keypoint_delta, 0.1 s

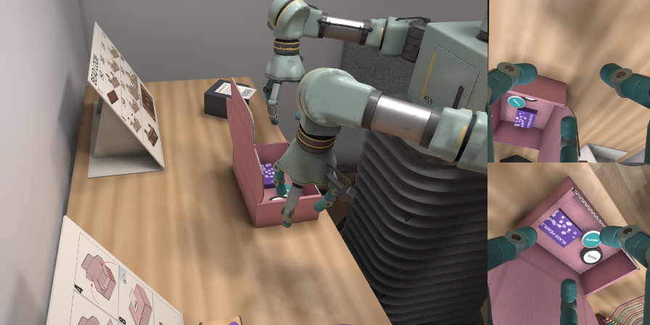R 116 510 947, 1 99 -16, 54 -14 -83, 67, tips 0 -41 146, 36 20 147, -36 21 147. L 117 507 600, -6 99 14, -44 10 -89, 67, tips 0 42 147, 36 -21 147, -36 -21 147. Base. Camera 675, 2 57 82, 100 -4 0

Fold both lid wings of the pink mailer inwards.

R471476559471496449538495510t500500500i500500500m500500500 L488476514462494536523498501t500500500i500500500m499500500 B500500500
